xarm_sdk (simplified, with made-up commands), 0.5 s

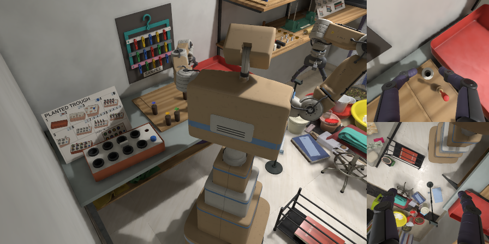R 292 -252 379, 0 0 -100, 0 100 0, 126, tips 0 -74 146, 0 74 147. L 623 556 123, 51 25 -82, 44 -90 0, 45, tips 0 31 146, 0 -31 147. Base. Camera -948 -227 1127, 66 36 -66, 44 -90 -5
right.set_servo_cartesian([291.8, -251.9, 378.7, -180.0, -0.1, 179.9])
right.set_gripper_position(850)
right.move_thumb(0.0, -74.4, 146.1)
right.move_index(0.0, 73.6, 146.7)
left.set_servo_cartesian([622.8, 555.9, 122.5, 180.0, -34.4, 25.9])
left.set_gripper_position(303)
left.move_thumb(0.0, 31.0, 146.3)
left.move_index(0.0, -30.5, 146.7)
base.move(0.0, 0.0, 0.0)

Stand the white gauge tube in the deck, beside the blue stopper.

right.set_servo_cartesian([291.6, -251.4, 378.9, -180.0, -0.1, 179.9])
left.set_servo_cartesian([623.0, 556.1, 119.4, 180.0, -34.5, 26.0])
left.set_gripper_position(304)
left.move_thumb(0.0, 30.7, 146.2)
left.move_index(0.0, -30.8, 146.7)
base.move(-0.2, 0.0, 0.0)
